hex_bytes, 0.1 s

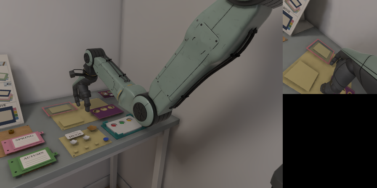R -244 415 848, 9 99 -11, -64 14 75, 51, tips 20 8 149, 20 104 150, 8 52 89, -13 48 80. Base. Camera 461, 3 37 93, 100 -8 0

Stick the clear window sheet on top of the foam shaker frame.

8938F47E78008008008CB800800800800812800800800800800800800800800800
